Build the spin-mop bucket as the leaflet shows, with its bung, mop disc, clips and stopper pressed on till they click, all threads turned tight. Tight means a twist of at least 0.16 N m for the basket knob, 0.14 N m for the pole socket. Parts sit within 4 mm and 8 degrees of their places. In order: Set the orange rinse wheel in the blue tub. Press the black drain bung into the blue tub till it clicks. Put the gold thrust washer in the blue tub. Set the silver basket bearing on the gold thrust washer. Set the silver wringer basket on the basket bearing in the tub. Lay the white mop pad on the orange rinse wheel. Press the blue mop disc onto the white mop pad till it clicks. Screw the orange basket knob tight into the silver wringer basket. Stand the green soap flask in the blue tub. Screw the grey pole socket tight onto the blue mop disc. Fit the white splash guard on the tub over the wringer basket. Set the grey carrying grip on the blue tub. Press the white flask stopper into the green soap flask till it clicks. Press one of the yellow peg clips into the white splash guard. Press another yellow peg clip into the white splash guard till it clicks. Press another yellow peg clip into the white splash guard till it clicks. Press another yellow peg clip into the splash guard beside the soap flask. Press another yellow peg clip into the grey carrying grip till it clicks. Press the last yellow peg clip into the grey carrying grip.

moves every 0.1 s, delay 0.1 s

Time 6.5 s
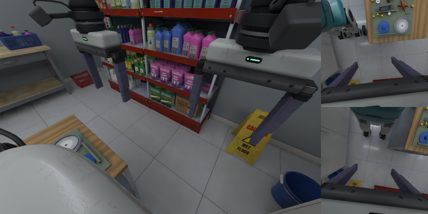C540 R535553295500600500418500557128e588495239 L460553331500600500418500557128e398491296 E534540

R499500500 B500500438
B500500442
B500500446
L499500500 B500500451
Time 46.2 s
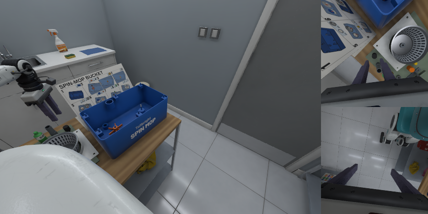C540 R595564233500600500417500556128e620523168 L362610360500600499526500403041e375540286 E534540

hold
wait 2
L500505500
L501511500
L501517500
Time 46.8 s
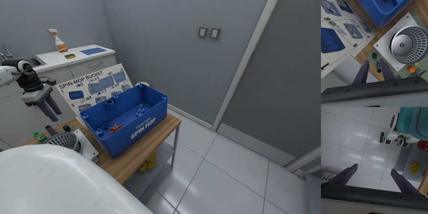C540 R595564233500600500417500556128e620523168 L363612360500600500526500403041e375540286 E534540

L500523500
L500526500
L500526500
L501525500e502505504
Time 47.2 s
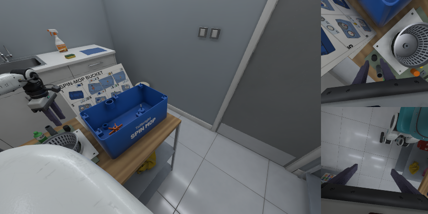C540 R595564233500600500417500556128e620523168 L363622360500600499526500403041e376540288 E534540

L500524500
L500519501
L500513500
L500506500
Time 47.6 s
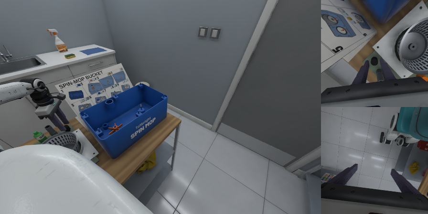C540 R595564233500600500417500556128e620523168 L363631360500600499526500403041e377541290 E534540

hold
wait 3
L500500499500500500479
hold
hold
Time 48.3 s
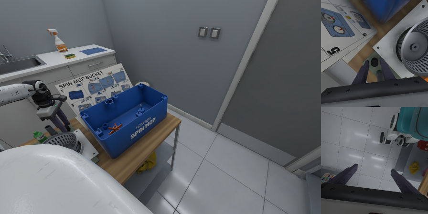C540 R595564233500600500417500556128e620523168 L363632360500600500526500403041e377541290 E534540

hold
hold
hold
L500497501
L500492501500500500494
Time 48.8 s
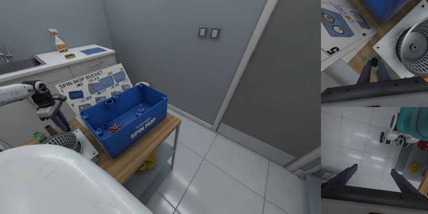C540 R595564233500600500417500556128e620523168 L363631360500600500526500403025e377541290 E534540

L500483500
L500472500
L500462500
L500454500
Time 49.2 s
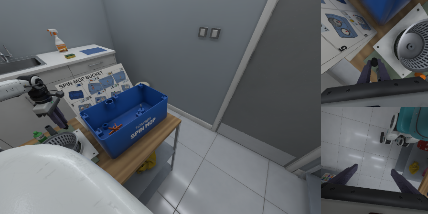C540 R595564233500600500417500556128e620523168 L363620360500600500526500403025e376540287 E534540

L502449500500501500500e498499496
L504448500500502500500
L508453501500505500500
L514460502499509500500
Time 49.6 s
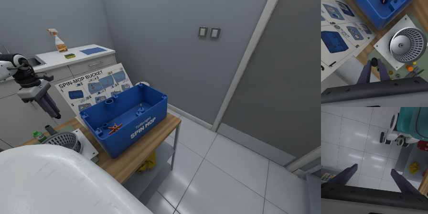C540 R595563233500600500417500556128e620523168 L364599360500600501523501403025e375539286 E534540

L520471503499513500500
L526483504500516500500
L528491504500517500500
Re500500501 L528494504499518500500e503503507
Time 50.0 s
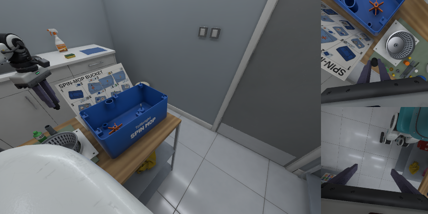C540 R595563233500600500417500556128e620523168 L373588362500600501503501400025e376538288 E534540

L529495504499518499500
L529496504500518499500
L528497503500517500500
L528497504500517500500
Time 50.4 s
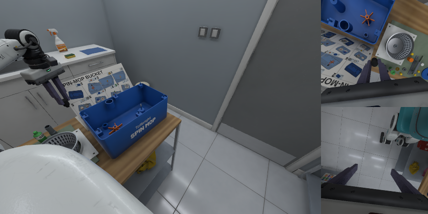C540 R595563233500600500417500556128e620523168 L386586363500600500475500403025e377538291 E534540

L528497504500518499500
L528498504500518499500
L528498504500517500500
L528499504500517500500
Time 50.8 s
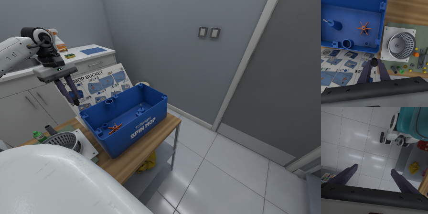C540 R595563233500600500417500556128e620523168 L398585365500600500450500414025e380537296 E534540

L528500503500518499500
L528501503500517499500
L525503503500516500500
L521506503500513500500
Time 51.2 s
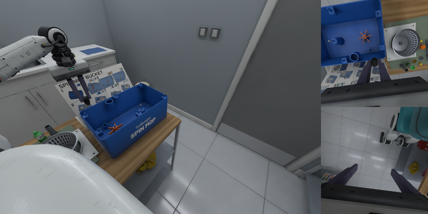C540 R595563233500600500417500556128e620523168 L412585367500600500426500432025e382537300 E534540

L515508502500509500500
L507508501500505500500
L502506500
hold
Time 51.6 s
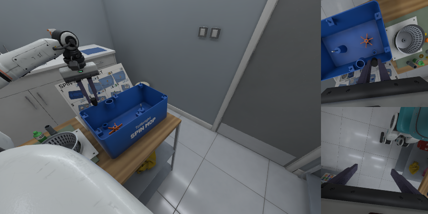C540 R595563233500600500417500556128e620523168 L416589367500600500420500439025e383537301 E534540

hold
hold
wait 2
L500504500500500500490
L501510500
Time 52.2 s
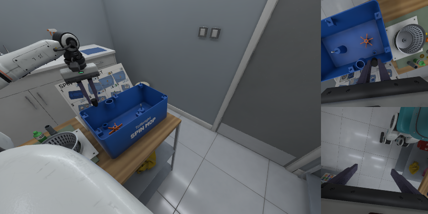C540 R595563233500600500417500556128e620523168 L416590367500600500421500439025e383537301 E534540

L501518500499500501500
L500526500498500501500
L500533500
L500536500
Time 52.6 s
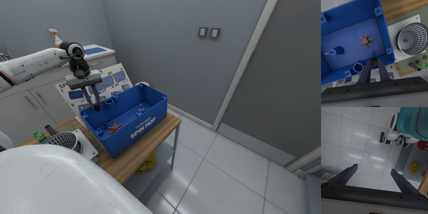C540 R595563233500600500417500556128e620523168 L416603367499600498421498439024e383537301 E534540

L500537499
L500537499
L500534500
L500529501
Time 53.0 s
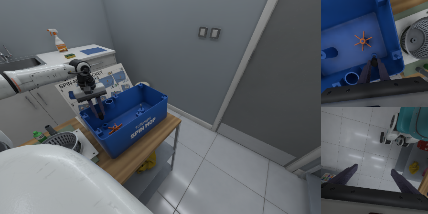C540 R595563233500600500417500556128e620523168 L416617367499600498421498439024e383537302 E534540

L500520500
L500512500
hold
L500501500
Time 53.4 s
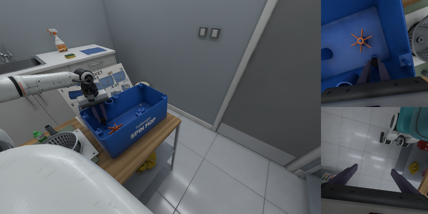C540 R595563233500600500417500556128e620523168 L416623367499600498421498439025e384538303 E534540

hold
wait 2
L500503500
L500507500
L500511500
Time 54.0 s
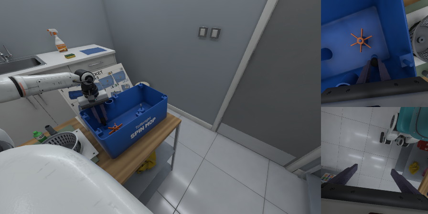C540 R595563233500600500417500556128e620523168 L416625367499600498421498439026e384538303 E534540

L500512500
L499512500
L500514500
L500517500
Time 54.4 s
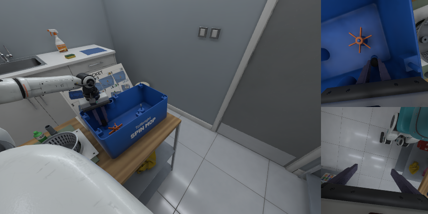C540 R594564233500600500417500556128e620523169 L416628368499600499421499439026e385538305 E534540

L500521500
L500523500
L500523500
hold
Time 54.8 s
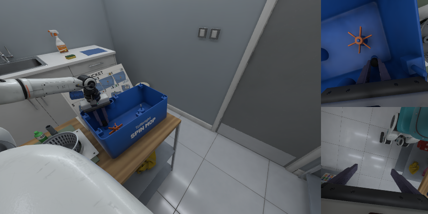C540 R594564233500600500417500556128e620524169 L416630368499600499421499439027e385539306 E534540

hold
hold
L500515500
L500509500
L500503500
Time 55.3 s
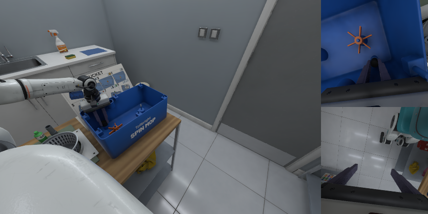C540 R594564233500600500417500556128e620523169 L416630368499600499421499439026e385538305 E534540

L500498500
L500497500
hold
hold
L500499500500500500500
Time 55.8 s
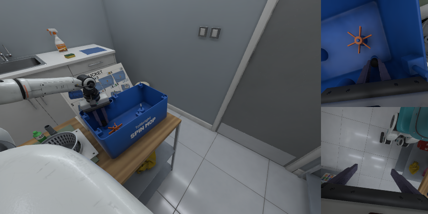C540 R595563233500600500417500556128e620523168 L416630367499600499421499439026e385538304 E534540

hold
hold
L500499499
L500500500
hold
hold
hold
L500500500500500500520
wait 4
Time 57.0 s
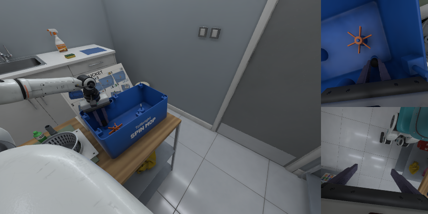C540 R595563233500600500417500556128e620523168 L416630367499600499421499439030e385538304 E534540

hold
hold
L500496499
L500489499499500500500
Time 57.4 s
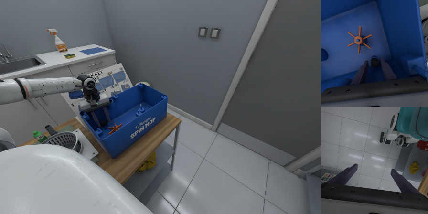C540 R595563233500600500417500556128e620523168 L416629367499600499421499439046e385538304 E534540

L500478500
L500468500
L500459499
L500451500
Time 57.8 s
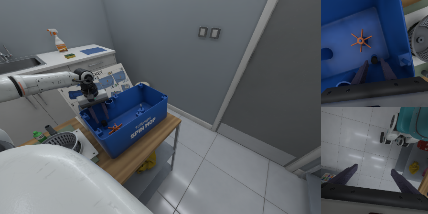C540 R595563233500600500417500556128e620523168 L416618367500600498421499439046e383537301 E534540

L499448500
L498450499
L495456498499498501500
L491465496500496501500
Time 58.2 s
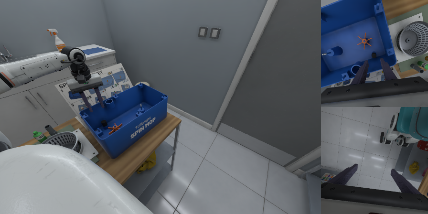C540 R595563233500600500417500556128e620523168 L415593366499600498421498438046e383536301 E534540

L484479493500494500500
L476493489500491500500
L467502485500488500500e486501477
L460507481500485500500e485502471
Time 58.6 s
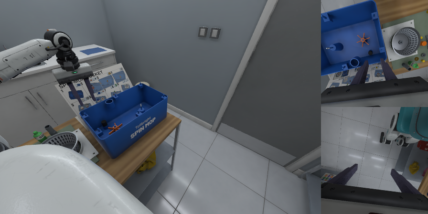C540 R595563233500600500417500556128e620523168 L405588362499600499431498428046e379536294 E534540

L455509479500483500500e486500469
L453510479500482500500e487500467
L452512479500482500500e490500470
L453515479500482500500e492499472
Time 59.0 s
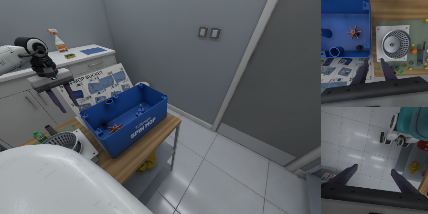C540 R595563233500600500417500556128e620523168 L384593353500600499453499412046e373536280 E534540

L454516478500482500500e493502473
L454517479500483501500
L454518479501483501500
L454518479501482500500
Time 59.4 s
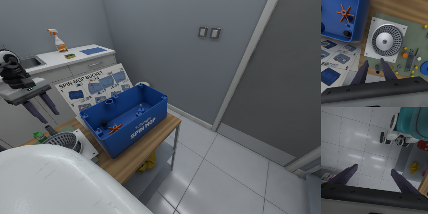C540 R595564233500600500417500556128e620523168 L366600344500600499475499403046e371536269 E534540

L454517479500482500500e498504486
L454517479500483501500e498505490
L457518481500484501500e499504493
Re500500501 L462518483500486501500e500505497
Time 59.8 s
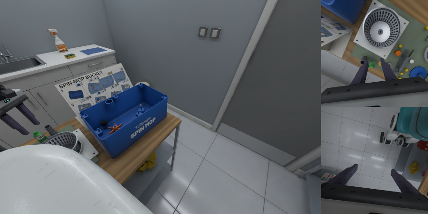C540 R595563233500600500417500556128e620523168 L346608335501600500502500400046e370538264 E534540

L470519487500489501500
L480521491500493501500
L489519495500496501500
L496513498
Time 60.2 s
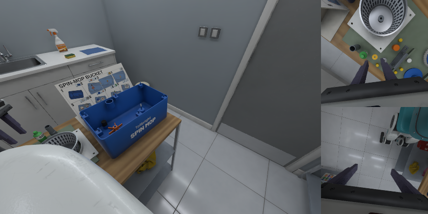C540 R595563233500600500417500556128e620523168 L334617329501600499516499401046e370540265 E534540

L499507500
L500503501
hold
hold
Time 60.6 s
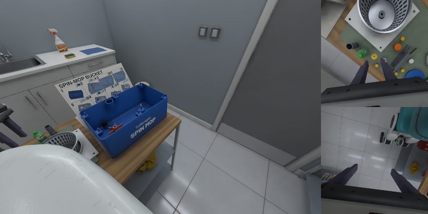C540 R595563233500600500417500556128e620523168 L333619329500600500517500401046e370541265 E534540

hold
L501504500
L501509500
L501515501
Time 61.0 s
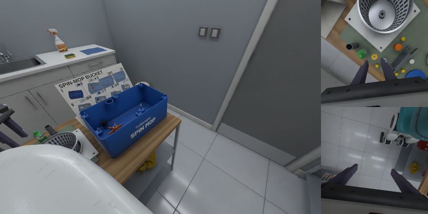C540 R595563233500600500417500556128e620523168 L334621330500600500517500401046e370541265 E534540

L501521501
L500523500e501512504
L500524500
L500524500
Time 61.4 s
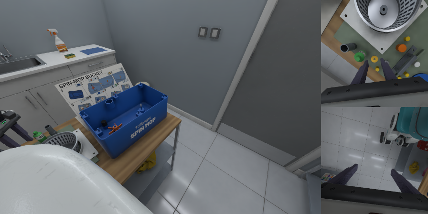C540 R595563233500600500417500556128e620523168 L334631330500600500517500401046e371546267 E534540

L500522500
L500516500
L500511500
hold
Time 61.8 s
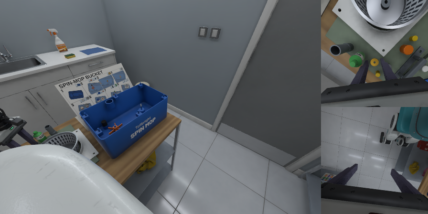C540 R595563233500600500417500556128e620523168 L334639330500600500517500401046e371548269 E534540

hold
L500502500
hold
L500502500500500500479
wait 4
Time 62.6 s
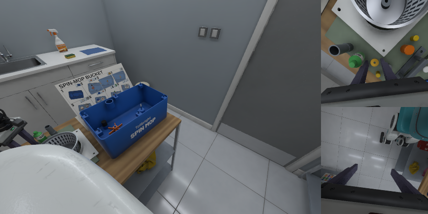C540 R594563233500600500417500556128e620523168 L334639330500600500517500401029e371549269 E534540

hold
L500501501
L500497500500500500495
L500489500
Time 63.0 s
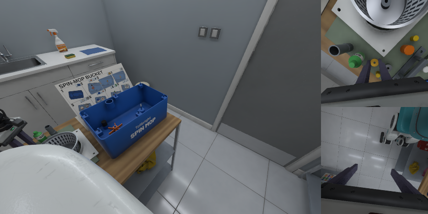C540 R595563233500600500417500556128e620523168 L334639330500600500517500401029e371548268 E534540

L500477500
L500466500e498489492
L501461499e498487491
L502460501e499486493
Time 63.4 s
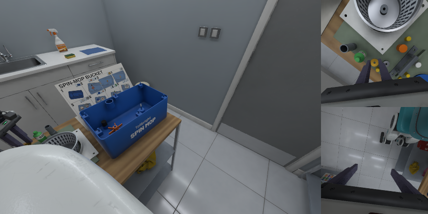C540 R595563233500600500417500556128e620523168 L334625330500600500517500401029e370543265 E534540

L508463504500499500500e499489495
L514468506
L522475509499498500500
L529481513499498499500
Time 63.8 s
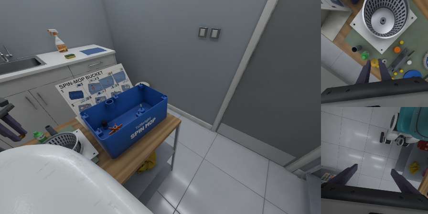C540 R595564233500600500417500556128e620524168 L340611332499600500519500402029e370539263 E534540

L536483517500498499500
L542483519500497499500
L545483520500496500500e501499510
L545483521500497500500e502500513
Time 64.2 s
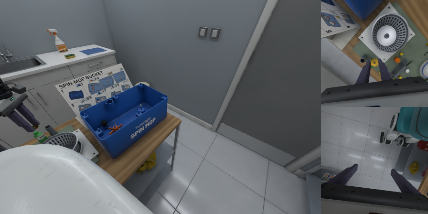C540 R595564233500600500417500556128e620524168 L358603340499600500524500403029e370536266 E534540

L545483521500497499500e502500517
L545483520500497499500
L545483521500497499500
L546483520500496500500
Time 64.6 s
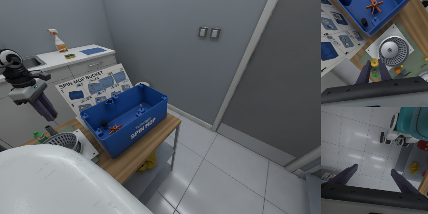C540 R595564233500600500417500556128e620524168 L378596350500600500528500404029e372536275 E534540

L546483520500496500500
L545484521500497499500e510503531
L546488521500497499500
L547492522500497500500
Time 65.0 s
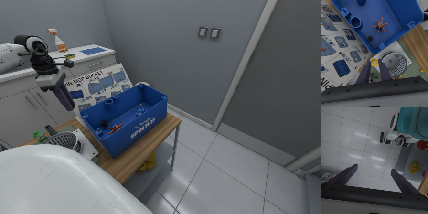C540 R595563233500600500417500556128e620523168 L399588359500600500533500406029e376535289 E534540

L547497522500497500500
L547501521500496500500
L547504521501496499500
L548506522501497499500
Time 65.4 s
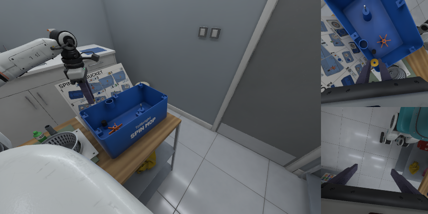C540 R595563233500600500417500556128e620523168 L420588368500600500539500408029e385536304 E534540

L548506522501497500500
L548506522500496500500
L547507522500496500500e531502530
L546510521501497500500e532501527
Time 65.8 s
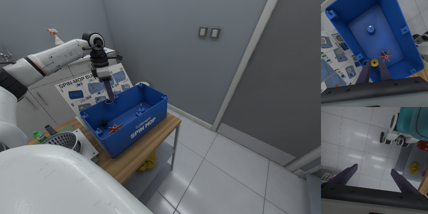C540 R595563233500600500417500556128e620523168 L441591378500600499544499410029e399538318 E534540

L545515521501497500500e532502523
L543519520501497499500
L540522518501497499500
L535525516
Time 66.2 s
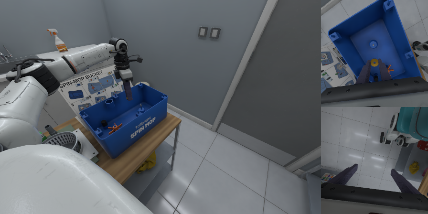C540 R595563233500600500417500556128e620523168 L460599387500600499548499412029e414539328 E534540

L528523513501498500500
L519520509
L511514505
L504509502
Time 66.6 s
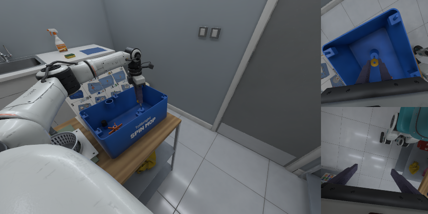C540 R595563233500600500417500556128e620523168 L470608391500600500550500413029e423542332 E534540

L501505501
hold
hold
hold
hold
